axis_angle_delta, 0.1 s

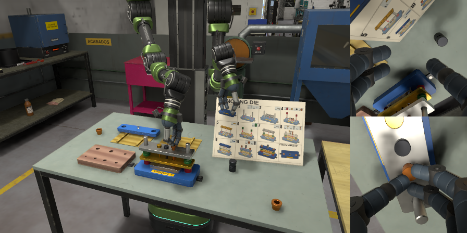R 656 155 1036, -9 2 -100, -97 21 9, 0, tips 0 -8 142, 12 11 145, -12 5 144. L 462 340 1123, 0 0 -100, 77 64 0, 41, tips 0 29 145, 12 -28 146, -12 -29 147. Base. Camera 1504 453 1540, -87 -29 -40, -31 95 -2

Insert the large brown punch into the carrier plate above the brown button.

right position: -0.1 0.0 1.9; rotation: -0.65 0.76 -0.05 0.1; thumb: 0.0 0.6 -0.3; index: 0.0 -0.8 -0.3; middle: 0.0 -0.4 -0.1
left position: -0.1 0.0 0.0; thumb: 0.0 0.0 0.0; index: 0.0 0.0 0.0; middle: 0.0 0.0 0.0
base: 0.0 0.0 0.0
